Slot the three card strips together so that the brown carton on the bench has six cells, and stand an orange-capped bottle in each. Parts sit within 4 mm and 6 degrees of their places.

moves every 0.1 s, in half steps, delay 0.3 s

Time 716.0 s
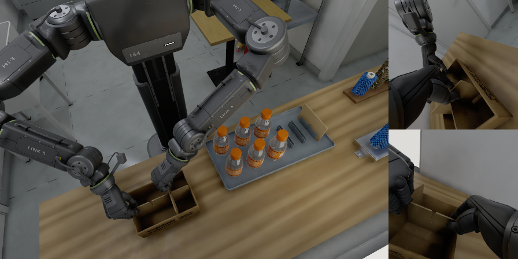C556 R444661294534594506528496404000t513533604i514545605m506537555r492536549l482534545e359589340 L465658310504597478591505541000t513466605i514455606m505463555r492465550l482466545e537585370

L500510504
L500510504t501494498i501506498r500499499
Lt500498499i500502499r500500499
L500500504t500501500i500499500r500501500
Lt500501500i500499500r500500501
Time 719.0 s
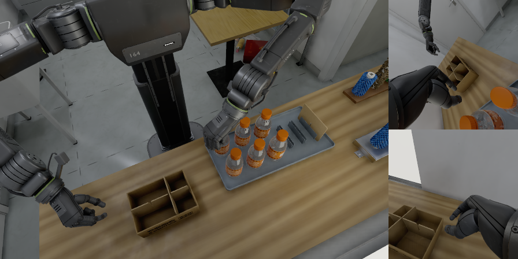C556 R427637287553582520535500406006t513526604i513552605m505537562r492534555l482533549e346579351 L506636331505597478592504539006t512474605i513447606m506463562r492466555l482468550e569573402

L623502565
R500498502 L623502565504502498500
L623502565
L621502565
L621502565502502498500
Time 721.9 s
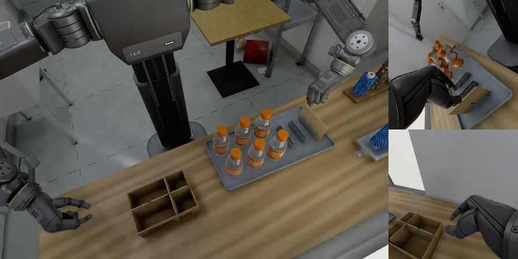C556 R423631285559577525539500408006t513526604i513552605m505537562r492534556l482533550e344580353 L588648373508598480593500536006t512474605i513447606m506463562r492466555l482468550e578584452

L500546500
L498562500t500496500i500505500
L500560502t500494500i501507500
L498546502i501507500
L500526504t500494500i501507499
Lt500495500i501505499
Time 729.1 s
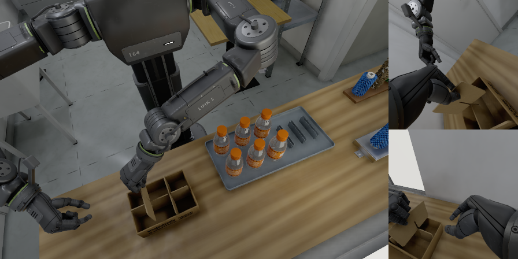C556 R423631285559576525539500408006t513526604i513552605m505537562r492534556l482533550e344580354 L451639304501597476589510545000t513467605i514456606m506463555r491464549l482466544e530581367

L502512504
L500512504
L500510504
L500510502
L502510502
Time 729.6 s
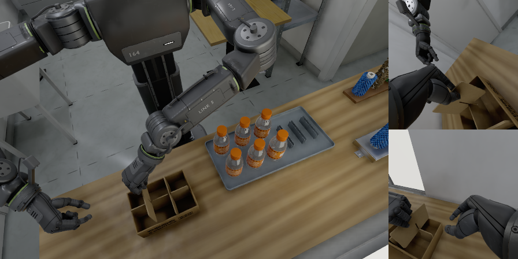C556 R423631285559576525539500408006t513526604i513552605m505537562r492534556l482533550e344580354 L451643304501597476589510545000t513467605i514456606m506463555r491464549l482466544e530583367

L502512504t502492497i501507498
L502512504
L500512504
L500512504
L500510504
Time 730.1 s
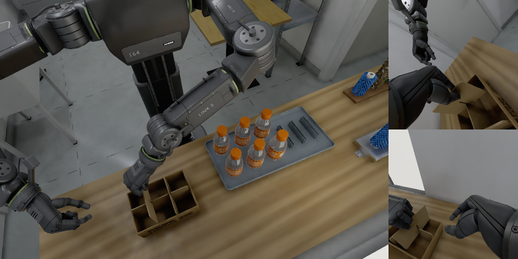C556 R422631285559576525539500408006t513526604i513552605m505537562r492534556l482533550e344580354 L451645303501597476589510545000t513467605i514456606m506463555r491464549l482466544e529584367

L502508504
hold
hold
hold
hold
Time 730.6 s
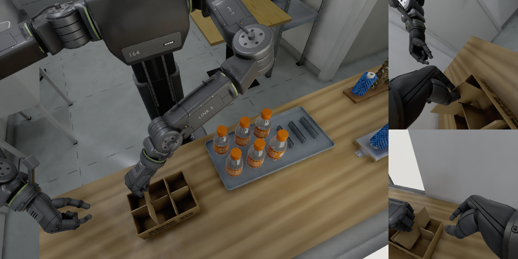C556 R422631285559576525539500408006t513526604i513552605m505537562r492534556l482533550e344580354 L451648304501597476589510545000t513467604i514456606m506463555r491464549l482466544e529586367

L502500500504498502500
L502502496508498502500
L502504494512496502500
L502504494512498504500
L502506496510498504500e488508496
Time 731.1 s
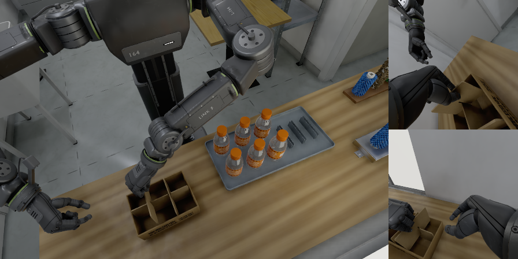C556 R423631285559576525539500408006t513526604i513552605m505537562r492534556l482533550e344580354 L451648304501597476589510545000t513467604i514456606m506463555r491464549l482466544e529586367

L502508500
L502510502
L500512502
L500512504
L500512504
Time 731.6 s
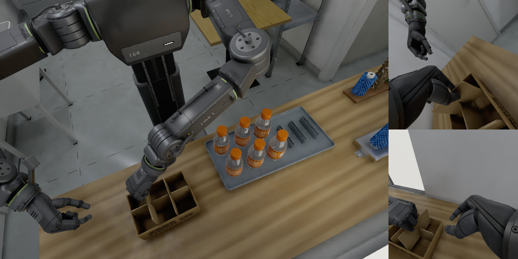C556 R423631285559576525539500408006t513526604i513552605m505537562r492534556l482533550e344580354 L451650302499599484588508547000t513467604i514456606m506463555r491464549l482466544e527588366

L502510504
L502512502
L502512504
L500512504
L500510504
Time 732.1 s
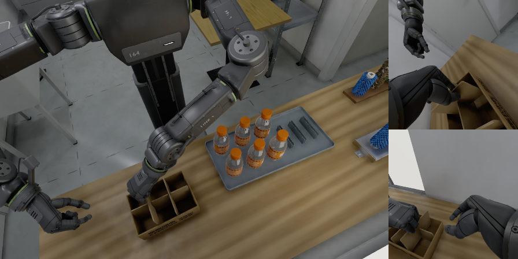C556 R422631285559576525539500408006t513526604i513552605m505537562r492534556l482533550e344580354 L451653302499599484588508547000t513467604i514456606m506463555r491464549l482466544e526590366

L502510504
L502512504
L502512504
L502512502
L500512502
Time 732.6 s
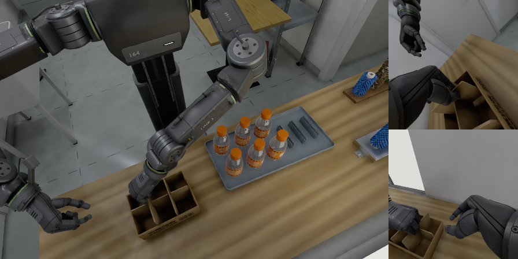C556 R422631285559576525539500408006t513526604i513552605m505537562r492534556l482533550e344580354 L451656302499599484588508547000t513467604i514456606m506463555r491464549l482466544e526591366

L500512504
L500510504
L502510504
L502510504
L502510504
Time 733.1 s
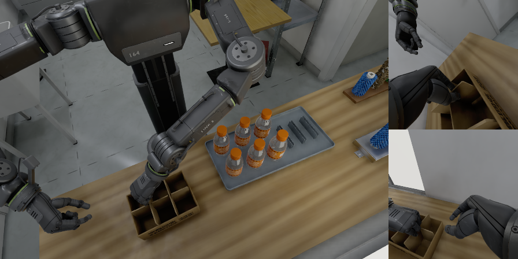C556 R423631285559576525539500408006t513526604i513552605m505537562r492534556l482533550e344580354 L451659302499599484588508547000t513467604i514456606m506463555r491464549l482466544e525593366

L500508504t502493498i501505498
Lt500498499i500502499
Lt500501500i500499500
Lt500502500
Lt500502500i500498500
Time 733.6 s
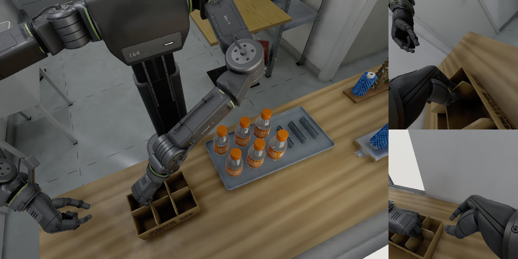C556 R423631285559576525539500408006t513526604i513552605m505537562r492534556l482533550e344580354 L451661302499599484588508547000t513467604i514456606m506463555r491464549l482466544e525595366

Lt500503500
Lt500505500i499493500m500500501r500500501l500500501
Lt500505500i499492500m500499503l500501502
Lt500503500i499494500m500500504r500500502l501502503
Lt500501500r500502503
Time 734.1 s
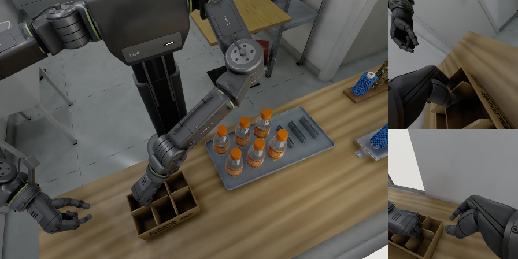C556 R423631285559576525539500408006t513526604i513552605m505537562r492534556l482533550e344580354 L451661302499599484588508547000t512471605i514454606m506463555r491464549l482466544e525595366

L502494502r500502503l501501502
L502486502m500500502r500501503
L502470504l500500501
L502442506r500500502l500500501e510462498
L506416506500498500500m500500502e518444500
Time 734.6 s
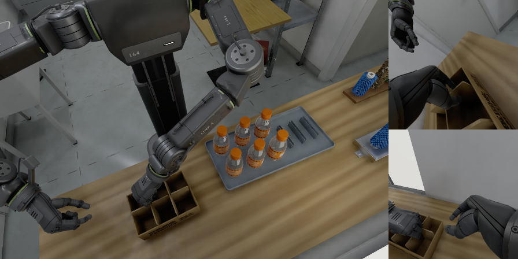C556 R422631285559576525539500408006t513526604i513552605m505537562r492534556l482533550e344580354 L451661302499599484588508547007t512474605i513447606m506463559r491466553l482468548e525595366

L522396510500492500500
L538390517502484500500t500502500i500498500l500499501
L563404527504472502500t500508500i500492500
L583426534506464504500t500513500i500487500
L599456538508458504500e579454544
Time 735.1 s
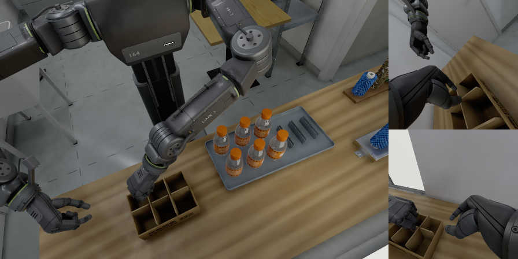C556 R422631285559576525539500408006t513526604i513552605m505537562r492534556l482533550e344580354 L453646303500599484587508549007t512474605i513447606m506463562r491466555l482468549e528587366

L603478540508456504500e577466548
L605492540508456504500
L603498542508456504500
L605502542508456502500
L605500542508454502500
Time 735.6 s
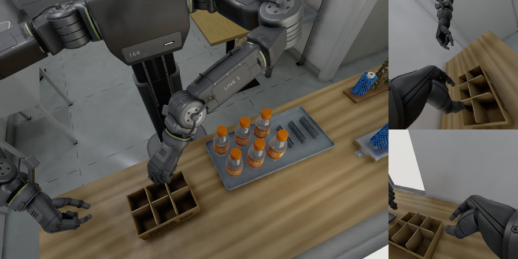C556 R423631285559576525539500408006t513526604i513552605m505537562r492534556l482533550e344580354 L471634309501599488570508571026t512487605i513434606m506463562r491466555l482467550e543574374

L605500540508454502500e557496559
L605500540508454504500e553494561
L605502540508456504500
L605500540508456502500
L599500538506458502500
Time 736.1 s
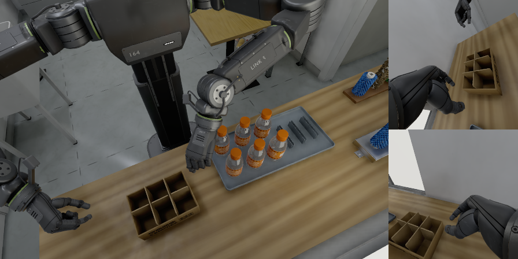C556 R423631285559576525539500408006t513526604i513552605m505537562r492534556l482533550e344580354 L493634318502600494542505591026t512488605i513434606m506463562r491466555l482467550e558573387

L589500534506462502500
L569500528506470502500
L546500519504480500500
L524500511
hold
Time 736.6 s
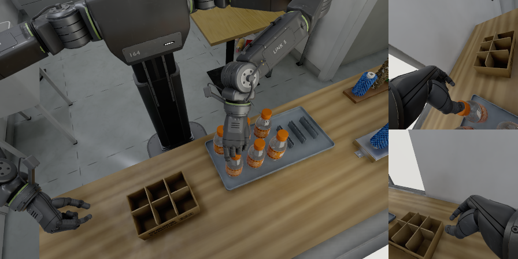C556 R423631285559576525539500408006t513526604i513552605m505537562r492534556l482533550e344580354 L514634325500600499513501599026t512488605i513434606m506463562r491466555l482467550e569573401

hold
hold
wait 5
L500508502
L498518502
L498536502
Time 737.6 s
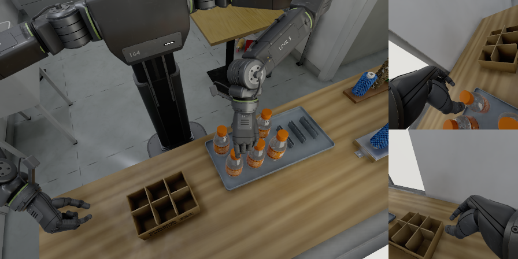C556 R423631285559576525539500408006t513526604i513552605m505537562r492534556l482533550e344580354 L518634327501600500506500600026t512488605i513434606m506463562r491466555l482467550e571574405

L498548504t500496500i500503500e498520492
L500548504t500494500i500505500e498520492
L500538504i500506500e498518494
L500520502t500495500i500506500e498510494
Lt500496500i500506500e500504498
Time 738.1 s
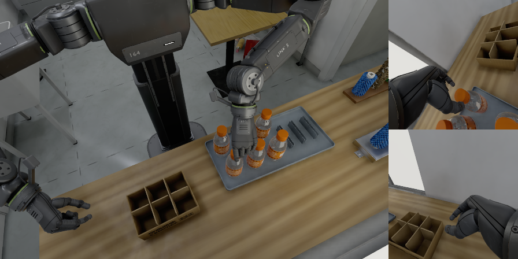C556 R423631285559576525539500408006t513526604i513552605m505537562r492534556l482533550e344580354 L518640327501600500506500600024t512486605i513435606m506463562r491466555l482467550e570576404

L500500502t500496500i500506500
Lt500498499i500504499
Lt501493498i501507498m500501498r500500498l500500499
Lm500500497l501500498
Lt501491498i501508498r500500497
L502496502m500500497l501500498
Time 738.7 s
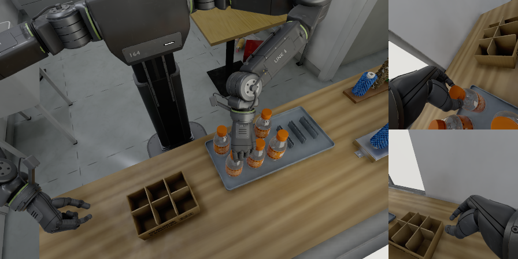C556 R423631285559576525539500408006t513526604i513552605m505537562r492534556l482533550e344581354 L518644327501600500506500600016t512482605i513442606m506463562r491466555l482467550e570578403

L502486502t501493499m500500497r500500498l500500498
L500470502r500500498l500500498
L494440500
L486414494500502502500t500492499m500500498r500499498l500499498
L466398483500504502500e482446478
L443400469500508500500
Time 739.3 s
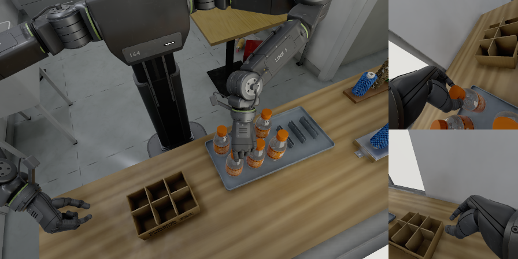C556 R423631285559576525539500408006t513526604i513552605m505537562r492534556l482533550e344581354 L518643327500600500506500600015t513481604i513442605m506463557r491466551l482467547e570577403

L419420456500512500500
L403446444500516500500
L391472436500516500500e424480412
L387488435500518500500
L385494435498518500500
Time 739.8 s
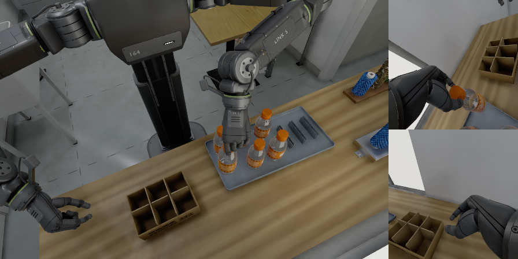C556 R423631285559577525539500408006t513526604i513552605m505537562r492534556l482533550e344580353 L510624322500600500510500599015t512481605i513442605m506463555r492466549l482466545e566568398

L385498435498518500500
L385498435498516500500
L385500435498516502500e392514430
L385500435498516502500e387514439
L387500435498518502500
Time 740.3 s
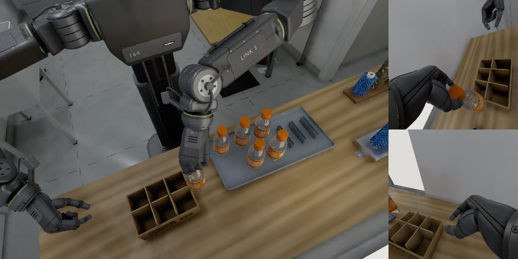C556 R422631285559576525539500408006t513526604i513552605m505537562r492534556l482533550e344580354 L486620307501600501523499597015t512481605i513442605m506463555r492466549l482466545e548566379

L393500438496516500500e383538453
L403500444496516500500e387544463
L425500458e405538474
L451500471498508500500
L476500487
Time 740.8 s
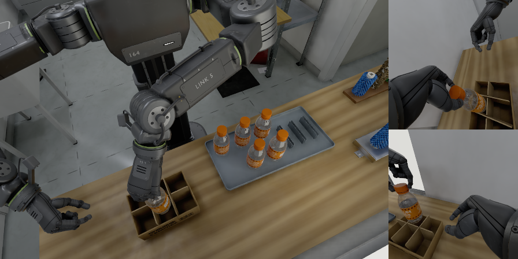C556 R422631285559576525539500408006t513526604i513552605m505537562r492534556l482533550e344580354 L461620293500600501535499594015t512481605i513442605m506463555r492466549l482466545e524569366

hold
hold
hold
hold
hold
